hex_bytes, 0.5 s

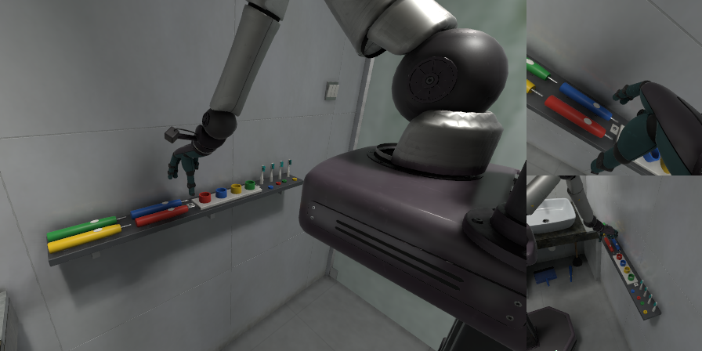R -216 293 657, -16 99 1, -69 -11 71, 96, tips 15 -10 124, 23 101 125, 6 104 125, -10 40 66, -21 38 60. Base. Camera 415, 2 37 93, 100 -6 0

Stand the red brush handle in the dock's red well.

97986BA905A379A87C7CA7FF8F18078037278017FF71A801800800800800800800800800800
